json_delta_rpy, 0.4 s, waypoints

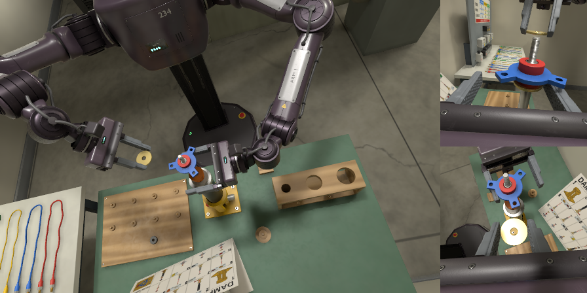R 515 -124 1206, 21 53 -82, 93 -36 0, 40. L 563 -37 1133, -10 -99 -4, -100 10 0, 95. Base. Camera 820 118 1745, -44 -8 -89, 25 94 -21

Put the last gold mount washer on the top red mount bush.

{"right": {"position": {"x": 20.9, "y": 74.1, "z": 14.2}, "rotation": {"roll": 0.2, "pitch": -0.1, "yaw": 0.0}, "grip": 0.28}, "left": {"position": {"x": 0.5, "y": 0.7, "z": -0.4}}, "base": {"forward": -0.1, "left": 0.2, "turn_left": 0.0}}
